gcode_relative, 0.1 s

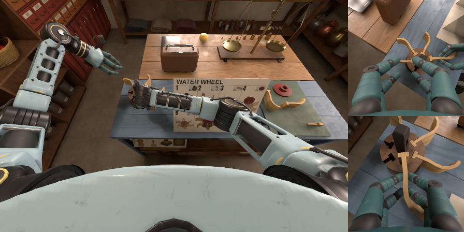R 486 166 103, 49 25 -83, 46 -89 1, 2, tips 18 -10 130, 19 8 130, -19 9 130, -19 -9 130. L 602 290 228, 29 -50 -82, -87 -50 0, 23, tips 19 20 131, 19 -20 131, -19 -20 131, -19 19 131. Base. Camera 118 2 632, 46 0 -89, 0 -100 0

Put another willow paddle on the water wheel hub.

T1 G91 G1 X0.1 Y-0.1 Z-7.9 A0.0 B0.0 C0.0 S0.0
T2 G91 G1 X0.0 Y0.0 Z0.0 A0.0 B0.0 C0.0 S23.4
